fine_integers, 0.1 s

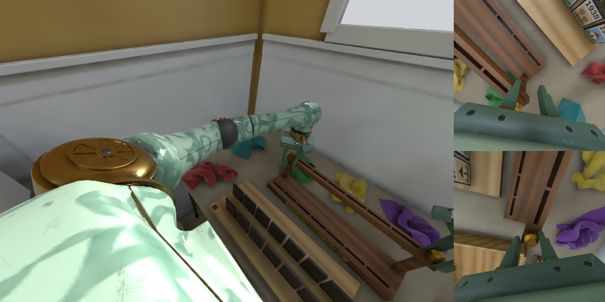R 594 -174 940, 1 0 -100, 89 45 1, 35. L 589 267 935, -1 -1 -100, -53 85 0, 35. Base. Camera 107 64 1405, 45 58 -68, 79 -61 0
59434,-17417,94013,16484,26681,85,3537,58902,26748,93537,8650,-30064,23,3531,0,0,0

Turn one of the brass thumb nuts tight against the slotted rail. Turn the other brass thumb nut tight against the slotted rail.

59333,-17299,93953,10066,29723,99,3521,59062,27030,93572,10420,-29617,30,3523,-15,7,5
